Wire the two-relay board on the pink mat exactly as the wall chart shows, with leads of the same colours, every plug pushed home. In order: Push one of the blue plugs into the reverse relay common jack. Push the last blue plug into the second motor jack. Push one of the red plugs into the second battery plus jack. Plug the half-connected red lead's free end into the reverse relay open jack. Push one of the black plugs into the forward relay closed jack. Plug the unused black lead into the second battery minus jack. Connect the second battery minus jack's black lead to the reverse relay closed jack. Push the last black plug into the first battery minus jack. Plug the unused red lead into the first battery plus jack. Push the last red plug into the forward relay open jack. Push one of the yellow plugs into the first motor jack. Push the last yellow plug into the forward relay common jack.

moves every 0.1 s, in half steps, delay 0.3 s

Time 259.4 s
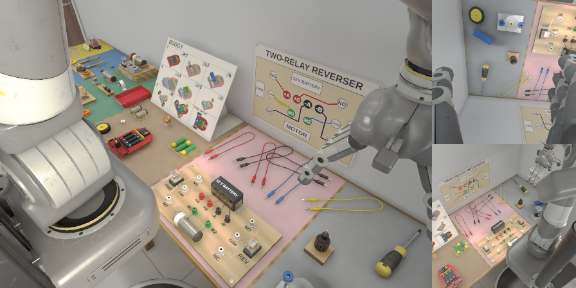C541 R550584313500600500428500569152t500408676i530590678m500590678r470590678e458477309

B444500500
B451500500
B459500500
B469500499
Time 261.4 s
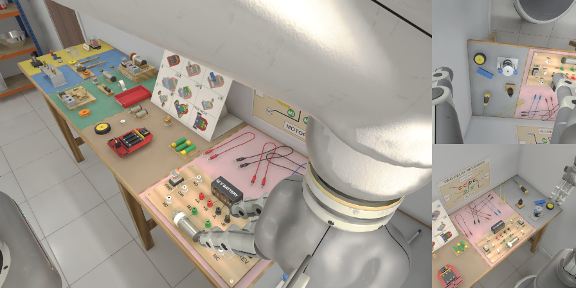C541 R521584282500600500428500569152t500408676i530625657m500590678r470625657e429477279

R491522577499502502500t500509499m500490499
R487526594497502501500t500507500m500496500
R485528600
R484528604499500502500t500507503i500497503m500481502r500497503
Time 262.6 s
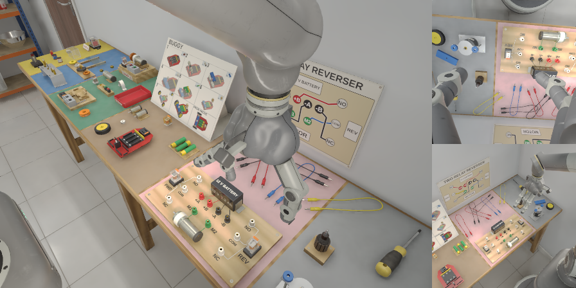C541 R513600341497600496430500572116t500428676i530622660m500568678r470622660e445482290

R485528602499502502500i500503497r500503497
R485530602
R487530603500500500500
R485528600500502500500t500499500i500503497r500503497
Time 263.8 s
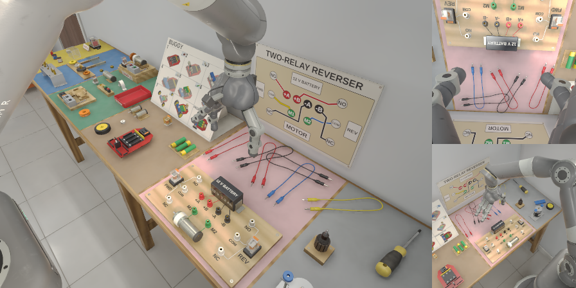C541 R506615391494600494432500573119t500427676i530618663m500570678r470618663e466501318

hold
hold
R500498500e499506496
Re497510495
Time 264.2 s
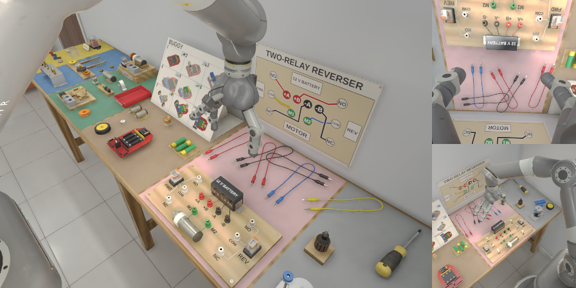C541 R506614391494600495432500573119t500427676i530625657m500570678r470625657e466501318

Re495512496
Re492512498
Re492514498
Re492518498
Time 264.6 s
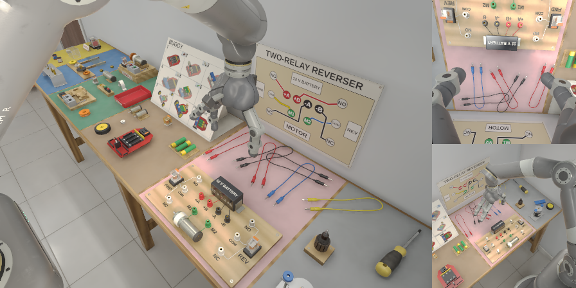C541 R506614391494600495432500573119t500427676i530625657m500570678r470625657e466503317

Re491520495
Re489522496
Re489524496
Re489526496
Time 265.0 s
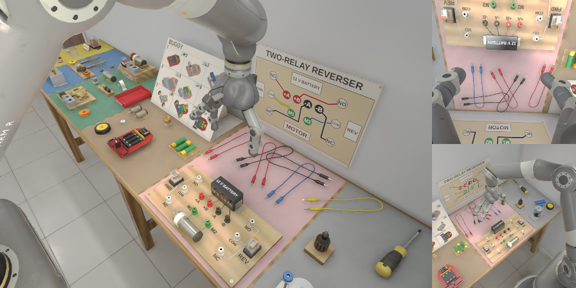C541 R506614391494600495432500573119t500427676i530625657m500570678r470625657e464506316

Re489528496
R500498500e489530496
Re489530496
Re488530498
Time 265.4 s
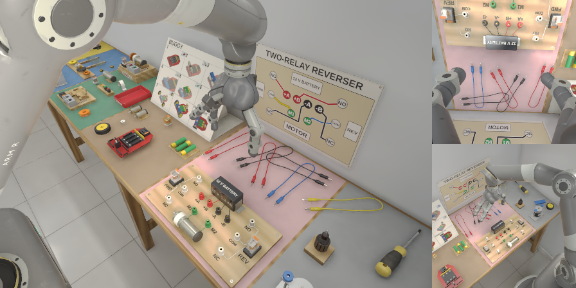C541 R506614391494600495432500573119t500427676i530625657m500570678r470625657e461512315

Re488532498
Re490534499
Re490534499
Re490534499
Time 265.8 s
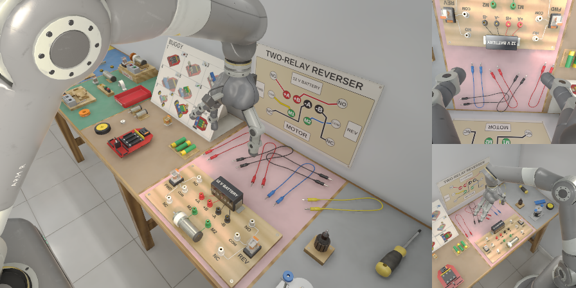C541 R506614391494600495432500573119t500427676i530625657m500570678r470625657e458518314

Re490534499
R500500500e492534500
Re494534500
Re493534502
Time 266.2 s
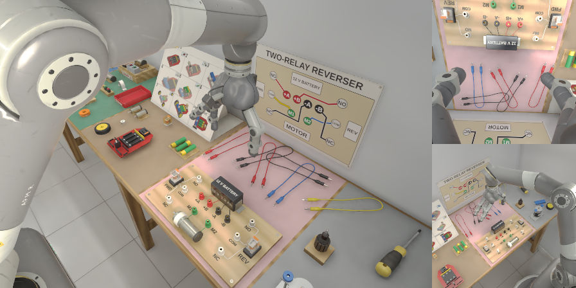C541 R506614391494600495432500573119t500427676i530625657m500570678r470625657e456526314

Re491534501
Re493536502
Re493538502
Re495538503
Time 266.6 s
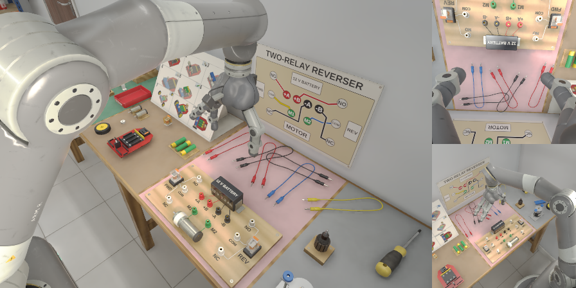C541 R506614391494600495432500573119t500427676i530625657m500570678r470625657e454533314

R500502500e495538503
Re497532503
Re497524503
Re497520503
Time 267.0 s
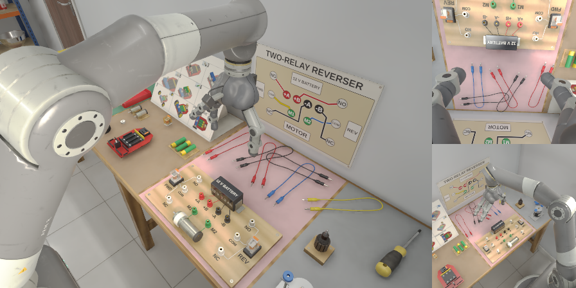C541 R506614391494600495432500573119t500427676i530625657m500570678r470625657e452541314

hold
Re499514502
R500502500
hold
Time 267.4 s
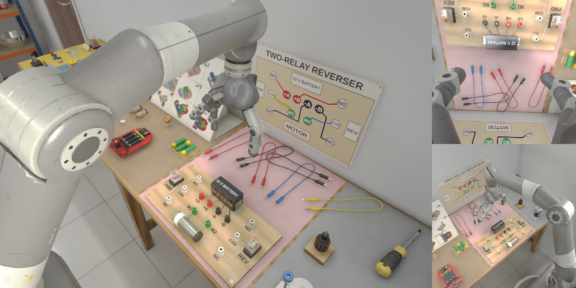C541 R506614391494600495432500573119t500427676i530625657m500570678r470625657e452546314

hold
hold
R507508498t500504500m500495500
R516516497502500501500t500512500m500487500
R532530493506500502500
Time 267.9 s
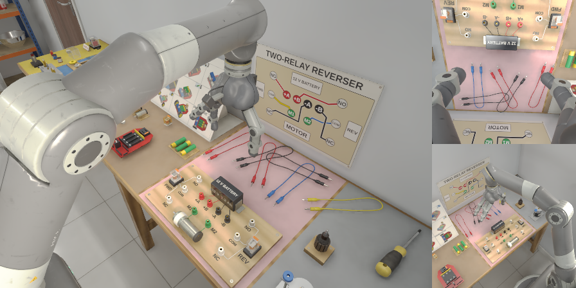C541 R506614391494600495432500573119t500427676i530625657m500570678r470625657e452547315

R545542491508500502500t500509500m500487500
R551548491508500502500t500505500m500488500
R553550491508500502500t500505500m500488497
R554550490510500503500t500507500m500488491
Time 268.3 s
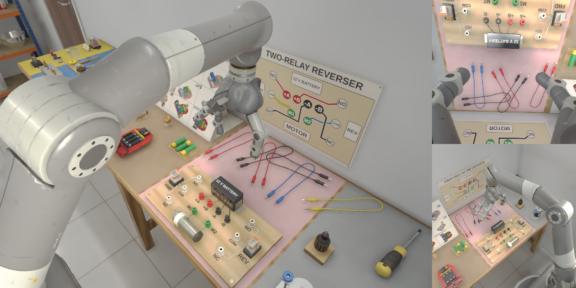C541 R510619390493600497432498573098t500437676i530625657m500558678r470625657e456549314

R554550490510500503500t500509500m500487484
R554552490508502500500t500509500m500488486
R553554491508502500500t500511494m500489492
R551562491508500502500t500511489m500490497
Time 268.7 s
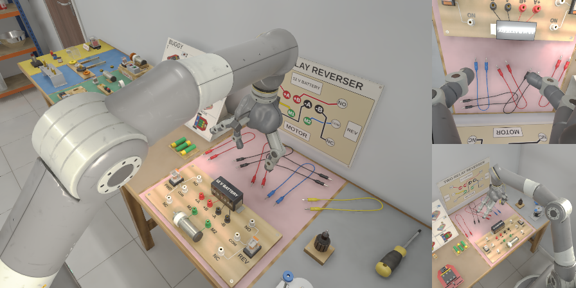C541 R522630388491600503432491573075t500443676i530625657m500542672r470625657e464555312

R552572489508500502500t500512485m500489499
R549578492506500500500t500512487m500494500e542548492
R547576492506500500500t500509492m500495500
R536560492t500507496m500497500
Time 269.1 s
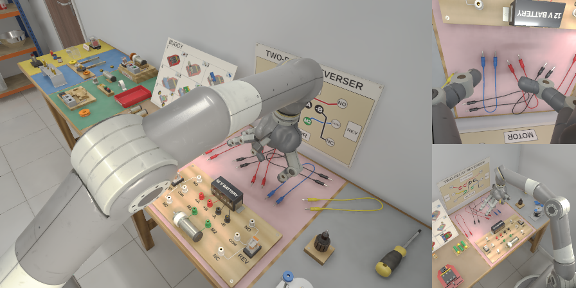C541 R534643386489599509433486573047t500457669i530625657m500527660r470625657e473563311

R522538496t500505499
R508518500t500505500
Rt500507501
hold
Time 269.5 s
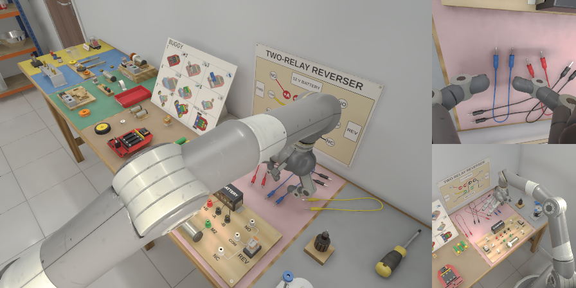C541 R543659385488599512433483572028t500469657i530625657m500521660r470625657e480572311

Rt500505500
Rt500501499i500499501m500497499r500499501
Rt500504498i500494505m500491496r500494505
Rt500501499i500499501m500497499r500499501
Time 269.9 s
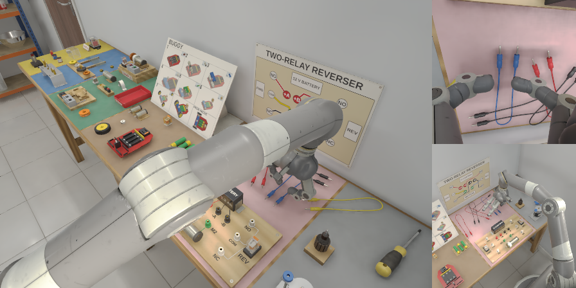C541 R543659385488599512433483572022t500475658i530625657m500520660r470625657e480572311

Rt500501501i500501499m500503502r500502499
Rm500505502
hold
Ri500501499
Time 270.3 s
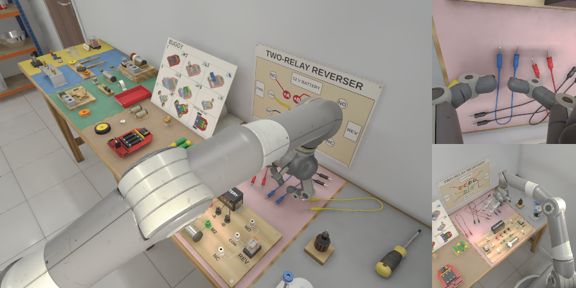C541 R543659385488599512433483572014t500478657i530622659m500515658r470623659e480572311

hold
hold
R500508500
R499518502
R499530502499500497500
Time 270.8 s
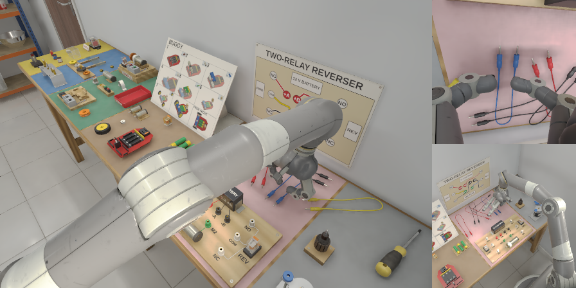C541 R543659385488599512433483572018t500478658i530625657m500520660r470624658e480572311

R499540504497500497500
R499542504497500497500
R501542503
R501534498
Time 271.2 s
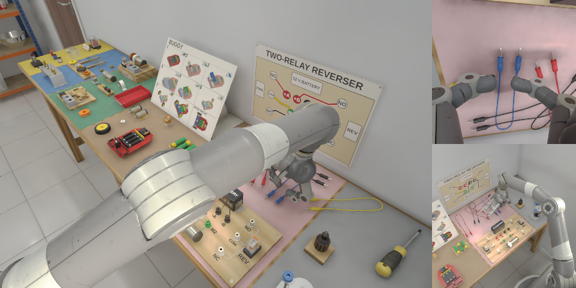C541 R543665385489599511433485572018t500478658i530625657m500520660r470624658e481574312

R501524498
R500514500
R500510500
hold
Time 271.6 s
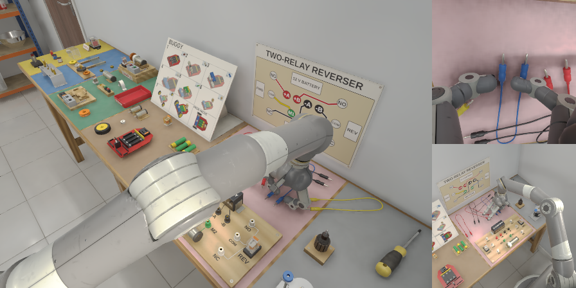C541 R543673385490599510432486572018t500478658i530625657m500520660r470624658e482576312

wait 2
Rt500504501m500496500
hold
Rm500495500
Rt500503501m500495500
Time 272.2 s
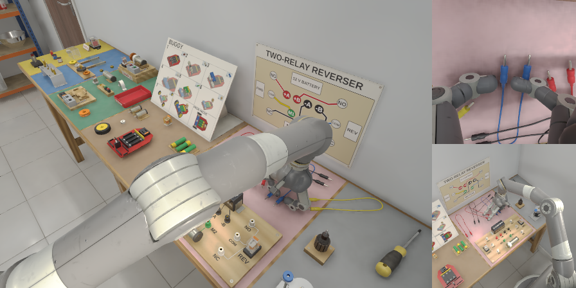C541 R544674385491599510433486573014t500480657i530625657m500518660r470624658e482576312

Rt500503501m500495500
Rt500503501m500495501
Rt500503500m500501500
Rt500504500
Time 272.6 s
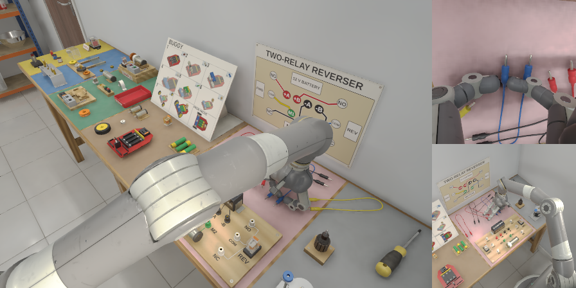C541 R544674385491599510433486573007t500483657i530625657m500513660r470624658e483576312

Rm500502500
Rt500504501
Rt500499501
Rt500499500i500499501m500497499r500500499
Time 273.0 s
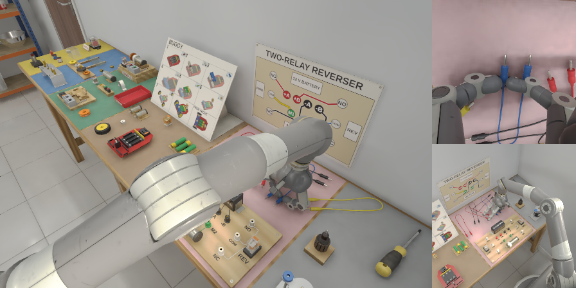C541 R544674385491599510433486573004t500486657i530625657m500513660r470624658e483576312

Rt500501499i500494505m500495497r500497502
Ri500493506r500496504
R497502503i500492506m500496498r500497502
R497498503i500492506m500497499r500499501
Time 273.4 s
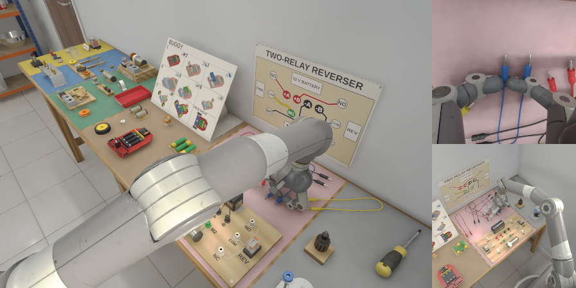C541 R544674385491599510433486572003t500486657i530623658m500512659r470620661e483576312

R497488501i500492505r500498502
R500474500i500494504r500496503
R498456499t500502499i500495503r500499501
R493440502501500498500r500499501
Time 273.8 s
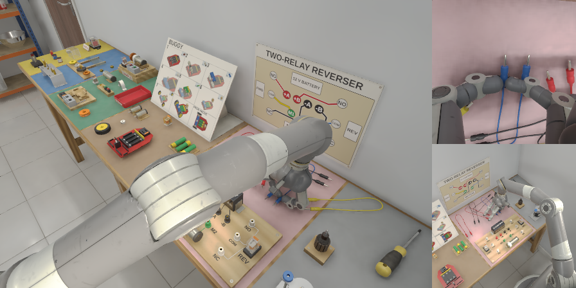C541 R543673386490599510432486572002t500486657i530613666m500512659r470617664e482576312

R478434510502500492500
R459440518505500485500t500503499i500498501m500496498
R438456524507502479500i500496503m500495498r500499501
R423476532511504472500i500495503r500498502
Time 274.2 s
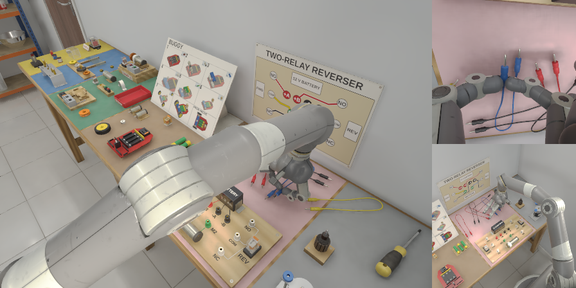C541 R540660387495599512432488572002t500486657i530608669m500512659r470615666e478569311

R416492534512502468500t500504498i500494504m500493497r500496502e419424477
R420504527512500470500i500492504r500496503
R433514519512500476500i500493504r500498501
R454524506506500487500t500505498i500494503
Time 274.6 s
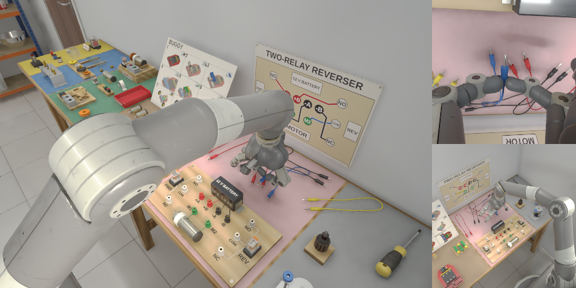C541 R526655393513597518432496573002t500486657i530603672m500512660r470611668e462552307

R472526495502500494500r500500499
R488522492r500496502
R494512494r500493504
R497506497r500492505
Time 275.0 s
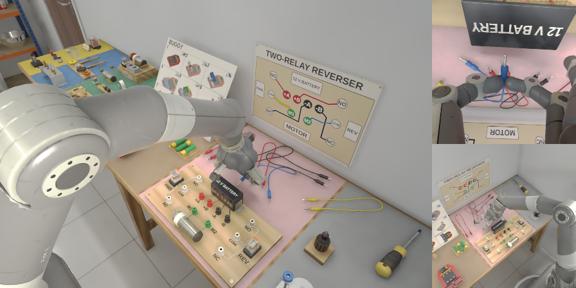C541 R515659395525594523432501573001t500487658i530596676m500512660r470608670e452546307

hold
hold
R499496497
R495492494
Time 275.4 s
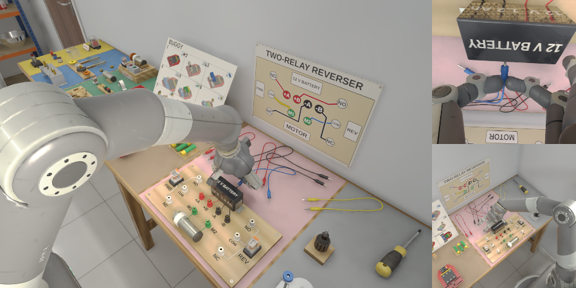C541 R515661394525594523432501573001t500487658i530595676m500512660r470600675e452546307

R492484493
R490480491499500502500
R489480488496500505500
R487480488494500506500
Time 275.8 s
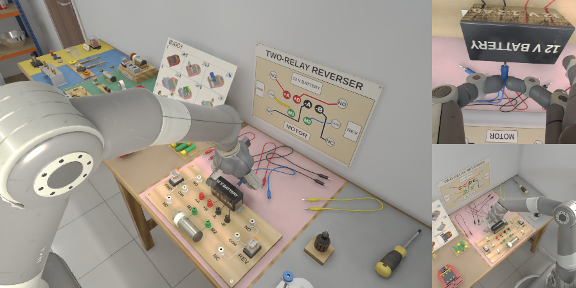C541 R514659394525594523432501573001t500487658i530595676m500512660r470599675e450545306

R483480486493500508500
R482482484490500512500
R485486483490500512500
R487488488490500512500
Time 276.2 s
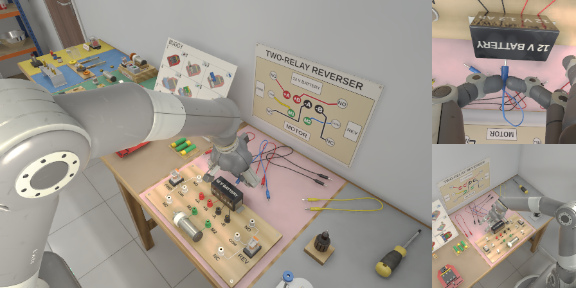C541 R511655391521596520432500573003t500487658i530595676m500513661r470599675e448543304

R488490490491500508500i500499500r500501499
R492496493494500506500
Rr500500499
Rr500498501
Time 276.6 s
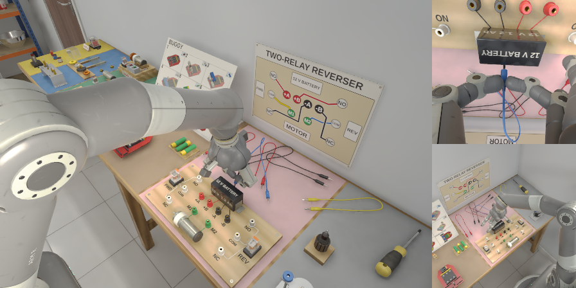C541 R508652388514598513431500573002t500487658i530595676m500512661r470599675e448543304

R498500499r500496501
hold
hold
hold
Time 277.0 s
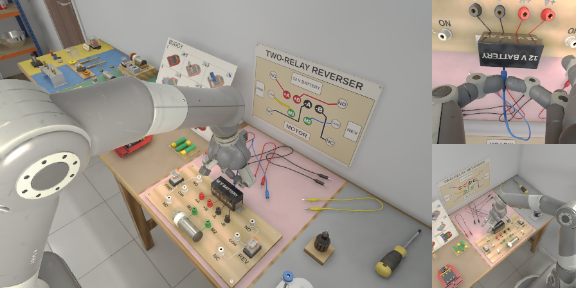C541 R507652387512599512431500573002t500487658i530594676m500512661r470597675e449543304

R502494501t500505496i500502500m500491495r500501500
R503488503t500508495i500503499m500487493r500502499
R503474503t500510494i500501499m500484491r500501500
R504462499i500499500
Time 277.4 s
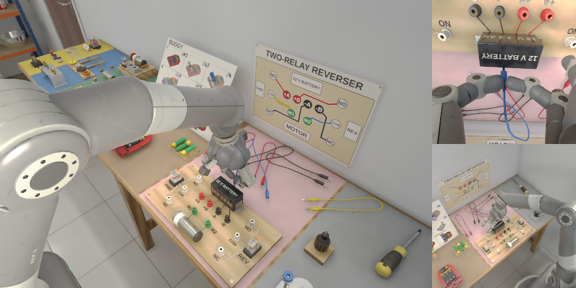C541 R507652387512599512431500573002t500487658i530595676m500512661r470595676e448543304

R502458480503500497500m500483490r500499501
R499462458506502495500t500511493i500499501r500498501
R495474429509502492500
R495488410511500491500m500482489
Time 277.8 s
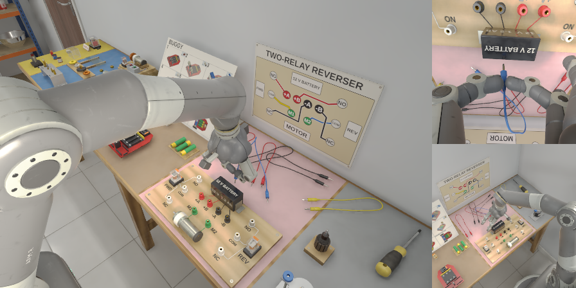C541 R508645386513598513431500573002t500487658i530596676m500512661r470597675e445541302

R494496400514500490500
R494502398514500490500
R496512406513500492500
R498522420511500493500
